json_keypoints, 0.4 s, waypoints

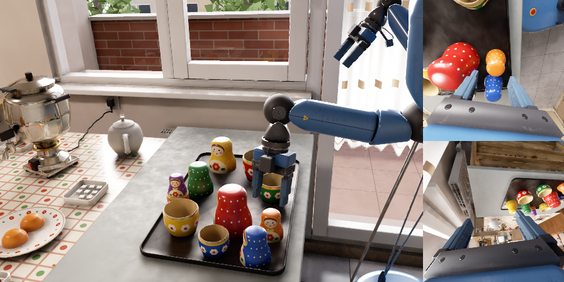R 407 -223 330, 47 39 -79, -64 77 0, 94. L 322 386 123, -1 17 -98, -100 -6 0, 66. Base. Camera -122 1113 676, 59 -69 -42, -77 -63 -5
{"right": {"points": [350.8, -270.6, 424.5, 443.9, -267.2, 329.7, 370.9, -179.7, 329.7]}, "left": {"points": [322.9, 364.7, 241.4, 279.2, 383.1, 123.1, 364.8, 388.1, 123.4]}, "base": [0.0, 0.0, 0.000]}

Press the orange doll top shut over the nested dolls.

{"right": {"points": [351.1, -270.4, 424.4, 444.1, -267.1, 329.6, 371.1, -179.6, 329.6]}, "left": {"points": [319.6, 363.7, 223.4, 275.5, 381.5, 105.1, 361.1, 387.6, 105.3]}, "base": [0.0, -0.1, 0.000]}
